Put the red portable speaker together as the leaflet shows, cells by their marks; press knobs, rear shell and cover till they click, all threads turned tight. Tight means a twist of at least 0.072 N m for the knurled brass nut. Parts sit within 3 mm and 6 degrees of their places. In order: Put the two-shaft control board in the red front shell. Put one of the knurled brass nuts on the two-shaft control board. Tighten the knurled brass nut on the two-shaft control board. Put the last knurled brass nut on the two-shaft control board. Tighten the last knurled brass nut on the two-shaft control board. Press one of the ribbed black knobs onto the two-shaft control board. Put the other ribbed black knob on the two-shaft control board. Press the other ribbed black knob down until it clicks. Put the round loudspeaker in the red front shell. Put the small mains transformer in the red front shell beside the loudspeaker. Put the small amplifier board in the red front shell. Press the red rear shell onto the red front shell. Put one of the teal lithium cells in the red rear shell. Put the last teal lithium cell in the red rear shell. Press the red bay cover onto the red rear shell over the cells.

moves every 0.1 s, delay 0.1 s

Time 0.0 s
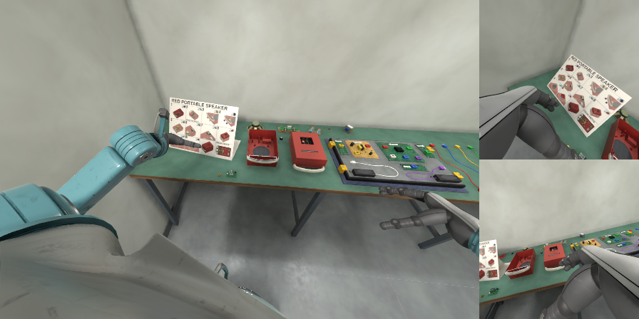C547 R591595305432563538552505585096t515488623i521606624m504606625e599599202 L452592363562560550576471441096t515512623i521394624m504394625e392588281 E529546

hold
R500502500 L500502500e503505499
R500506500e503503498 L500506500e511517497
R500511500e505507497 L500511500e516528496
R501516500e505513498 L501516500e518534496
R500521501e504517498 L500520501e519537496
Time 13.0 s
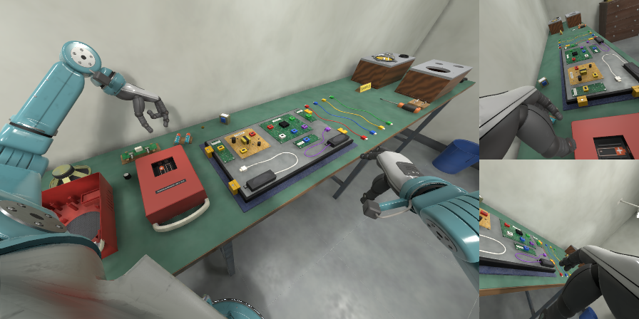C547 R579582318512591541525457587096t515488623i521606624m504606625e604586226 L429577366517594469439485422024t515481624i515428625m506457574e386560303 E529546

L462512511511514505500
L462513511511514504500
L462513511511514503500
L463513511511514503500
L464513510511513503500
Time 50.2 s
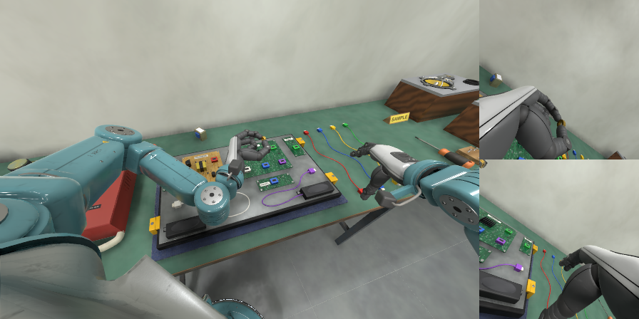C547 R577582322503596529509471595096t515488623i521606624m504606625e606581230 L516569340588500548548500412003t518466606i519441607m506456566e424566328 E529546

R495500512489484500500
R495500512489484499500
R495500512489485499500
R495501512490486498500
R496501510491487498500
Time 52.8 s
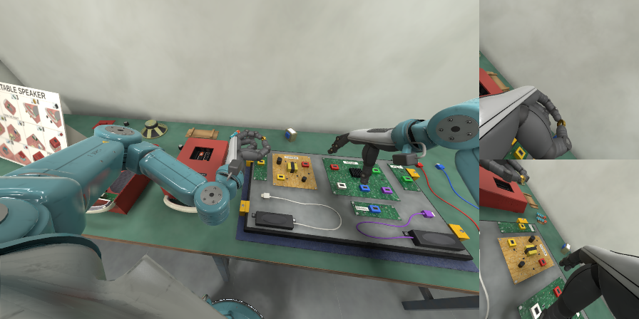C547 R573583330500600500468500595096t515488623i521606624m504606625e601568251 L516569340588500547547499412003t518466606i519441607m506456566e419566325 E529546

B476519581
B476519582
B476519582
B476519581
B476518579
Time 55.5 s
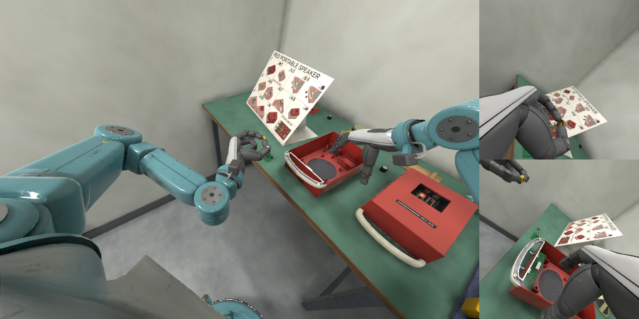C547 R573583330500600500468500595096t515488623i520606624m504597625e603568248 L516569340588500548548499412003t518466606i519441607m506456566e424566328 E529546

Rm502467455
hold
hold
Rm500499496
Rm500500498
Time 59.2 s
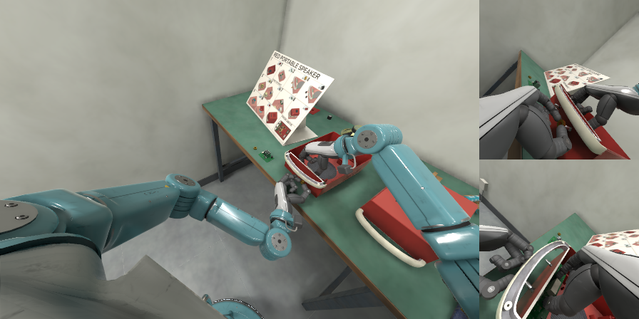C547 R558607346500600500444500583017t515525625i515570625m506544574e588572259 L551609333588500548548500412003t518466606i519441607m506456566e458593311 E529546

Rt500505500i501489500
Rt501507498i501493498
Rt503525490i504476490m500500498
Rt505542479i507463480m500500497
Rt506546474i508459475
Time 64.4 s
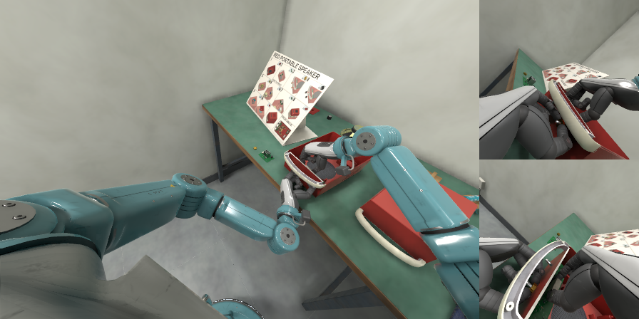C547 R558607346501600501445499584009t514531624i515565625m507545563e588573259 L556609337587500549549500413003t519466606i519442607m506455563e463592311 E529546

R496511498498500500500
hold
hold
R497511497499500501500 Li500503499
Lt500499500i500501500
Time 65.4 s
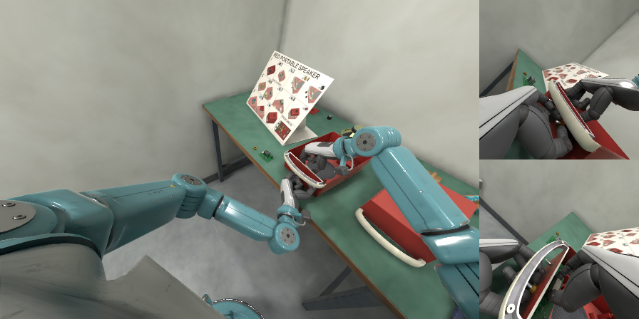C547 R557607346500600501447499585009t513532624i515565625m507545563e588573259 L556609337587500549549500413006t518468606i518439607m506455563e463592311 E529546

hold
hold
L500501500501499498500
L499501500503498496500
L499505500503499496500
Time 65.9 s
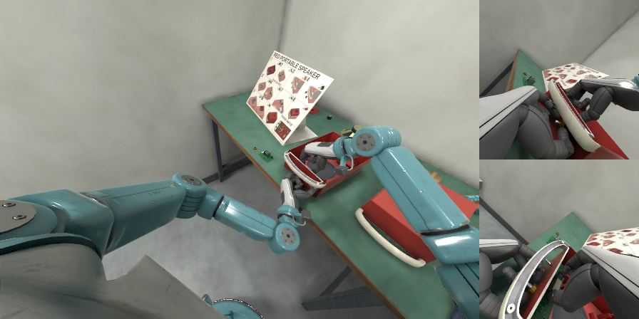C547 R557607346500600501447499584009t513532624i515565625m507545563e588573259 L556609337587498550550500413010t518471606i518437607m506455563e463592310 E529546

L500508499502499497500i500499500m500501505
L504503493i499499500m500500506
L507495488m500500506
L505489491m500500505
L504485496m500501504
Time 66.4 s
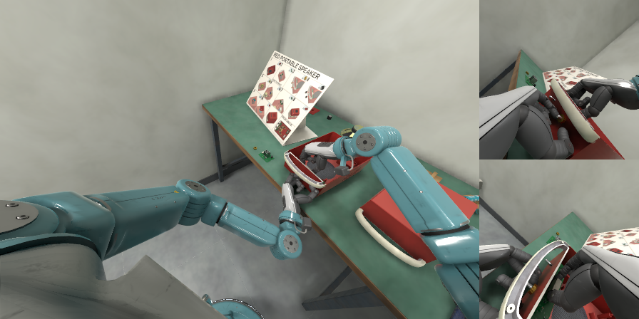C547 R557607346500600501447499584009t513531624i515565625m507545563e588573258 L557610335585493552552501414012t518471606i517432608m506455569e466594307 E529546

R496511498 L502487501i501506498e500494507
L499492506i501508498
L494499512i501506498
L492503515t500499500i500501500m500500502
L493507515500500500500t500496499i500501499m500500499
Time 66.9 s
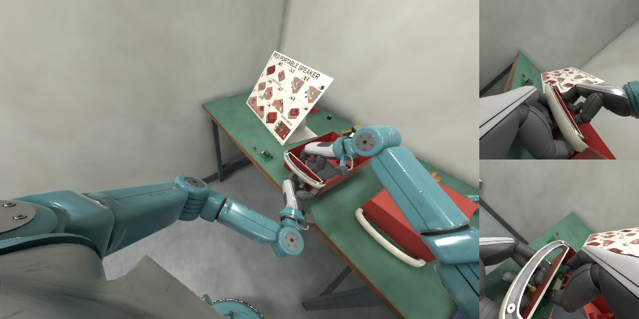C547 R557607346500600501447499584009t513532624i515565625m507545563e588573259 L556605337586493551551500414009t517471606i518438607m507456572e464592310 E529546

L494511512t500500501i500498501m500500502
L496515507t500501500
R497511498498499500500 L498518505
R497512498 L500517502
L502511499t495497498e506501496
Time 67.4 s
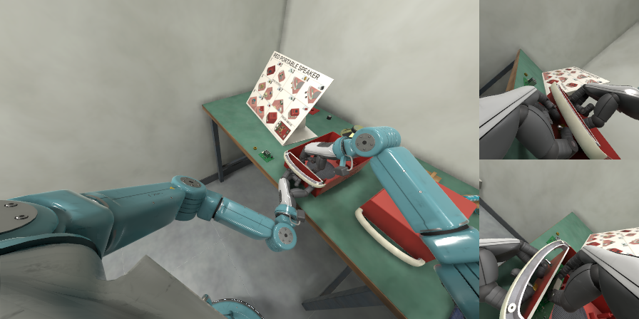C547 R557607346500600502447499585009t513532624i515566625m507545563e588573259 L555610339586492550550500414012t523474608i518436608m507456574e463593310 E529546

L505503493t495496498
L508497487t498498499
L507494487
L506490490t501500500
L504487494t501501501
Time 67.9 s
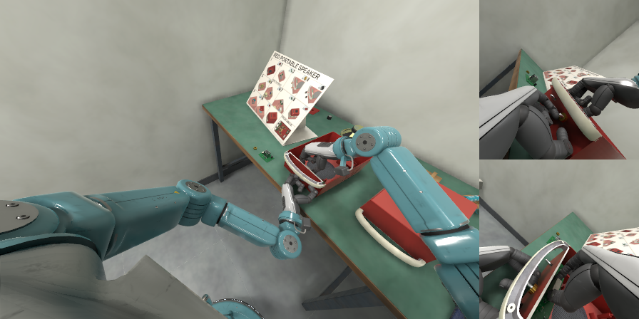C547 R557607346500600501446499584009t513532624i515565625m507545563e588573259 L557611335586493551551500414010t516470606i518435608m507456575e466594307 E529546

L503484498
R496511498 L501487502i501507498
L499492505i501508497
L495499511i500505498e495495508
L493503516
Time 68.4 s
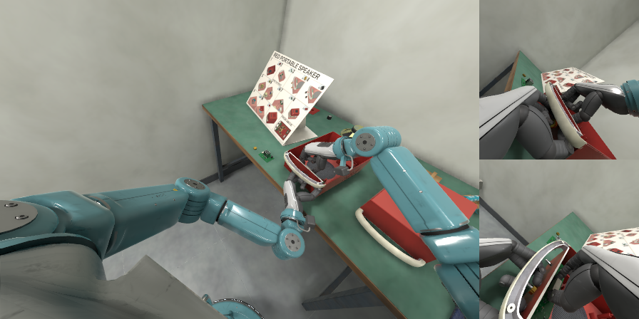C547 R557607346500600501446499584009t513532624i515565625m507545563e588573259 L557605335586493551551500414010t517471607i518436607m507456574e465593309 E529546

R497511498 L493507516m499500500
L494511512i500499500
L496515507i500498501
L498518505t498498499
L500517502
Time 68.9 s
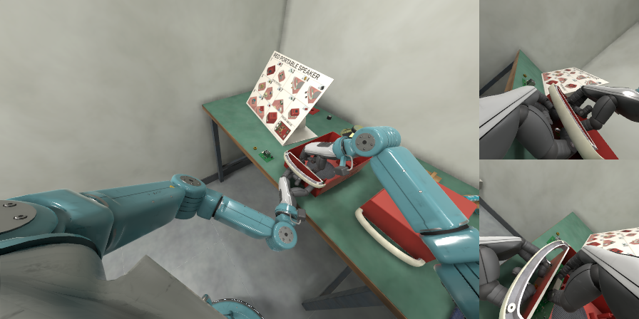C547 R557607346500600501446499584009t513532624i515566625m507545563e588573259 L555608340586492550551500414011t522473608i518437607m506456574e463593311 E529546

R497512498 L502511500t495496498
L503501497t495496497
L504495493t497498499
L503496495t499500500
Lt501501501
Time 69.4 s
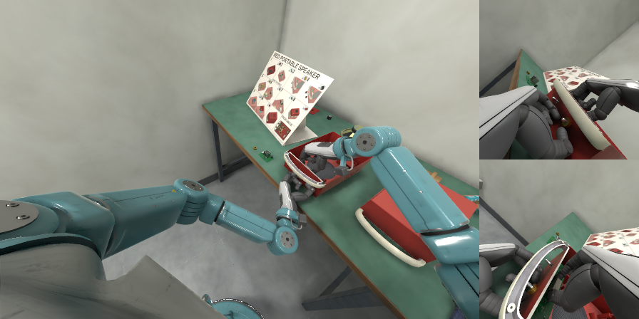C547 R557607346500600501446499584009t513532624i515566625m507545563e588573259 L556611337586493551551500414008t516469605i518436608m506456574e464594308 E529546

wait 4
L500501502
hold
hold
hold
L504497493e506498500
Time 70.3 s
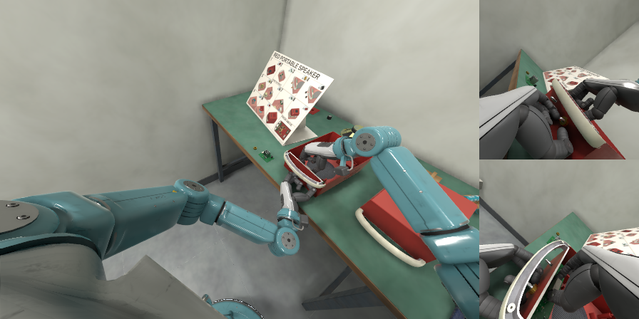C547 R557607346500600501446499584009t513532624i515566625m507545563e588573259 L556611337586493551551500414009t517470606i518436608m506456574e464594308 E529546

L508494487
L506490491
L504486497
L501487501i501506498
R496511498 L499492505i501508498m501500500
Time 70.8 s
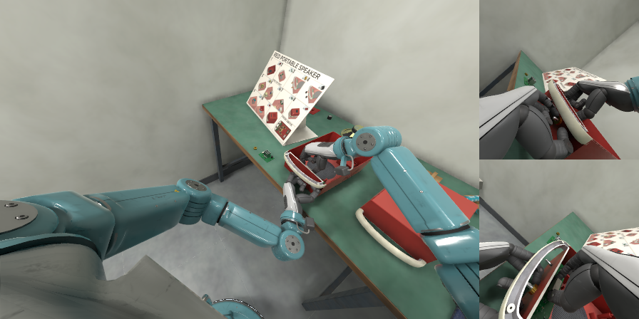C547 R558607346500600501446499584009t513532624i515565625m507545563e588573258 L557607334585493552552500414012t517470606i517430609m506456574e466593308 E529546

L495499512
R497511498 L493504516i500503499
L493508516
L494511513i500499500
L496515508i500498501e500500500
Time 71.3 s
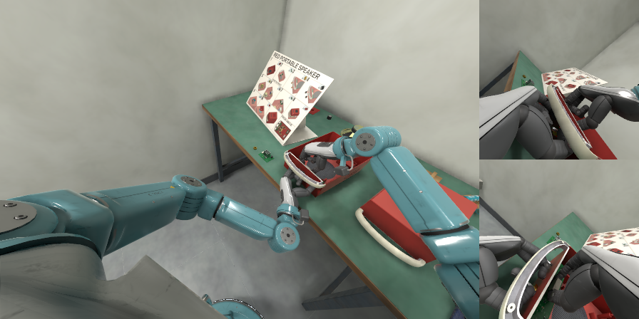C547 R557607346500600501446499584009t513532624i515566625m507545563e588573259 L555607339586492551551500414009t519472607i518438607m507457574e462593310 E529546

R497512498 L498518506
L500517502t496498499
R497513498 L502514500t494497498
L505504494t494497498
R497512498 L508498488t495498499
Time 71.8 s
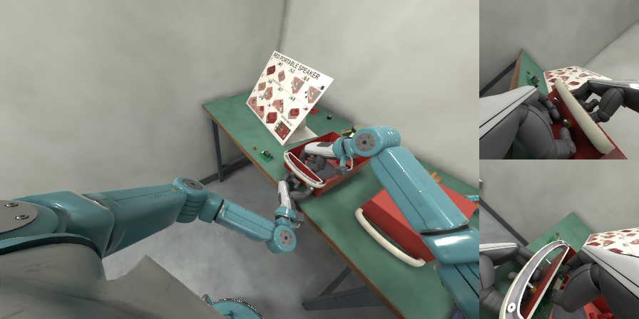C547 R557607346500600501446499584009t513532624i515566625m507545563e588573259 L555612339586493551551500414010t519471607i518436608m507456574e464594309 E529546

L508493487t498499500
L506490490t501500500
R497511498 L504487494t502501501
L503483498
L501485502i501507497e499493508
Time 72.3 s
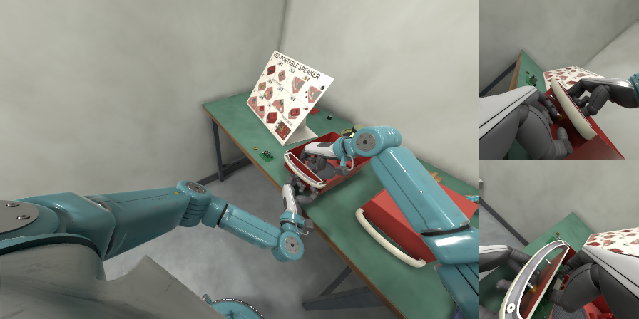C547 R557607346500600501446499584009t513532624i515566625m507545563e588573258 L557609334585494552552500415012t516470606i517430610m507456574e466594307 E529546

L499492505i501508497
L496499512
L493504516i500502499m499500501
L493508516
L494511513i500499501
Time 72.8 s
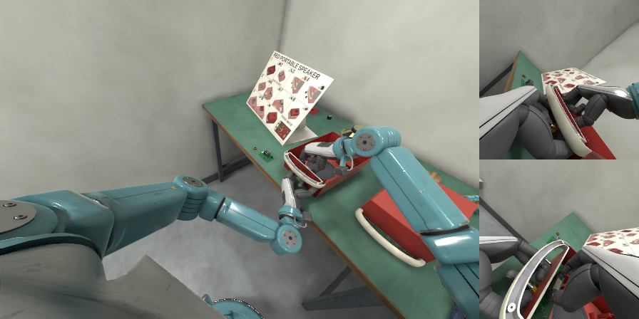C547 R557607346500600501446499584009t513532623i515566625m507545563e588573259 L556606338586493551551500414009t517471607i518438607m506457573e464592310 E529546

L497515508i500498501
L498518506t497498499
L500517503t496498499
R497512499 L502512500t492496498
L505503495e508500497
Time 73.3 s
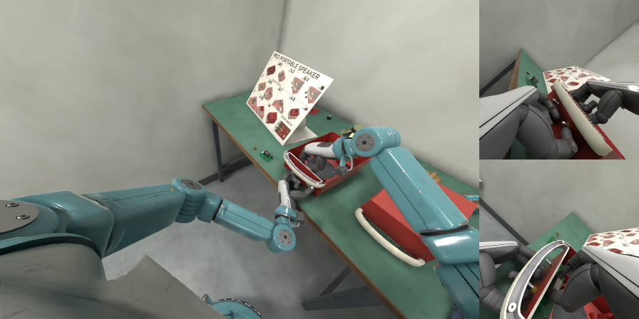C547 R557607346500600501446499584009t514532623i515566625m507545563e588573259 L555612339586493551551500414011t520472607i518436607m506457574e463594308 E529546

R497512498 L508498488e510499497
L508493487t500501500
R497511498 L506490490t501501500
L504486495i500501500
L503483498
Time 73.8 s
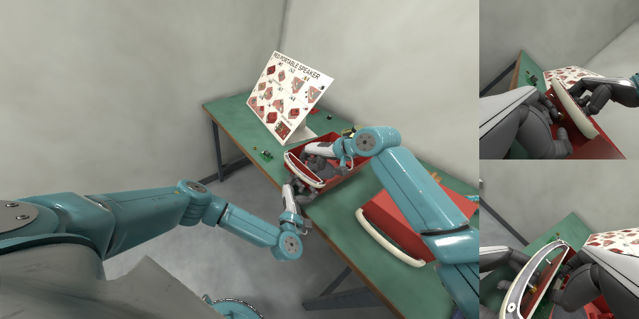C547 R557607346500600501446499584009t514532624i515566625m507545563e588573258 L557610334585494552552500414011t517470606i517432609m506457574e466594307 E529546

L501486501i501507498
L499492506i501508497
L496498512i501507497
L494503516m501499501
L493508516i500502500
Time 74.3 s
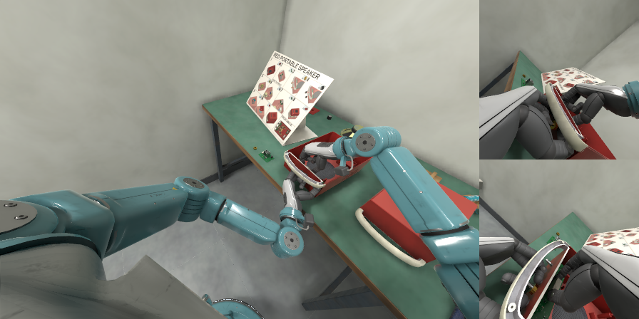C547 R557607346500600501446499584009t514532623i515566625m507545563e588573259 L556605336586493551551500414009t517471606i518437607m506457573e464593309 E529546

L494511513i500500501e496498504
L496515508i500498501
L498518506
L500518502t496498500
R497512499 L502513500t494497499
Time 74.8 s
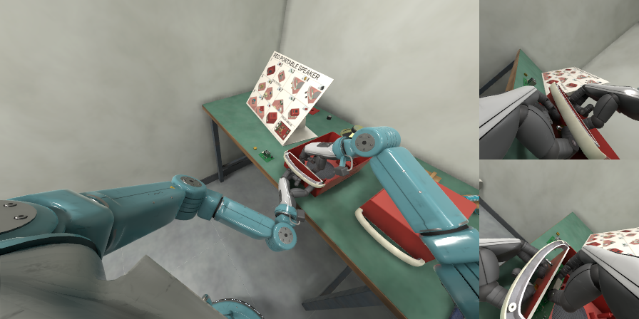C547 R557607346500600502446499584008t514532623i515566625m507545563e588574259 L555609340586492550550500414012t524474607i518437607m507456574e463593310 E529546

L504501497t494496498i499499500
L504496494
L503496496
R497511498 Lt500501500
Lt502501501
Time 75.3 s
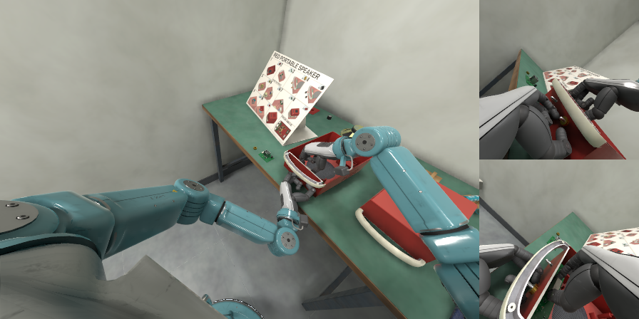C547 R557607346500600501446499584009t514532623i515566625m507545563e588573259 L556611337586493551551500414008t515469605i518435607m507456574e464594308 E529546

hold
L501500499t502501501
L504497493
L506494488
L505490491t501501500
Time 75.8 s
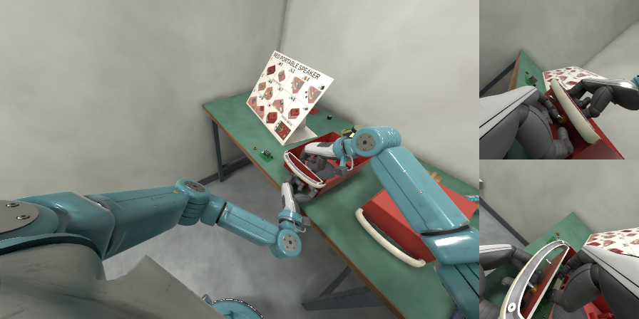C547 R557607346500600501446499584009t514532623i515566625m507545563e588573259 L557610335586493551551500414010t517470606i517433608m507456574e465594307 E529546

L503485497t500501500m499500500e502495505
R497511499 L501486502i501507498e500493508
L499493506i502509498
L495499512
L493503516t500499499
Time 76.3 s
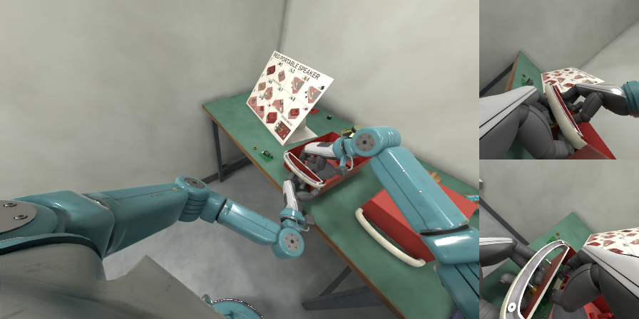C547 R557607346500600501446499584009t514532623i515566625m507545563e588573259 L556605335586493551551500414010t517471606i518437607m506456573e465593309 E529546

L493508516t500499500i500501500
L494512513i499500500
L496515507i499498500
L498518505
L500518502t496498499
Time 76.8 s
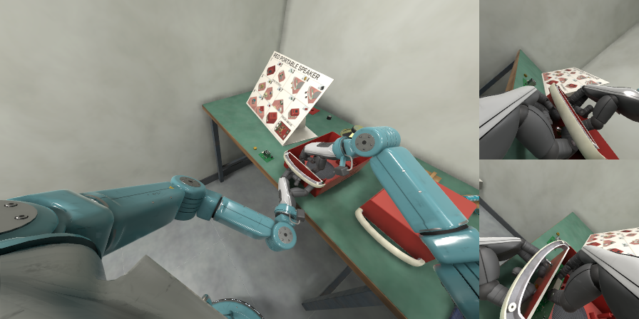C547 R557607346500600501446499584008t514532623i515566625m507545563e588574259 L554609340586491550551500414012t526473607i518437607m506456574e463593310 E529546

R497512499 L502515498t493497498
L506505494t494497498e509501496
R498512498 L508497488t496498499e510499496
L508493488t498500500e508499497
R497511499 L506490490
